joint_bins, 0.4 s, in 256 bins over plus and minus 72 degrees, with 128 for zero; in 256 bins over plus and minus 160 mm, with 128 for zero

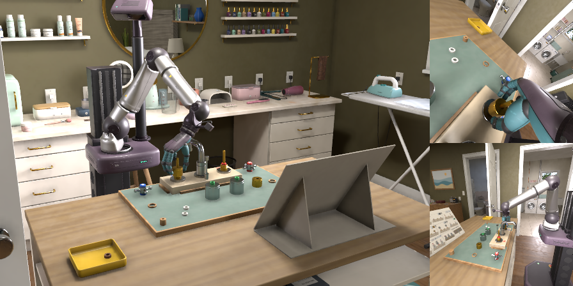R joints -62 33 -45 96 -15 67 108, 491 105 91, 1 -1 -100, 16 -99 1, 47, tips 15 16 124, 24 78 125, 6 77 125, -10 40 66, -21 39 59. Torso joints 574. Base. Camera 2002 -533 674, -85 45 -28, 47 89 1

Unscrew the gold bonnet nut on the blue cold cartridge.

146 145 123 103 164 169 173 95 128 132 128 128 123 128 128 123 128 128 128 128 128 128 128 128 128 128 128
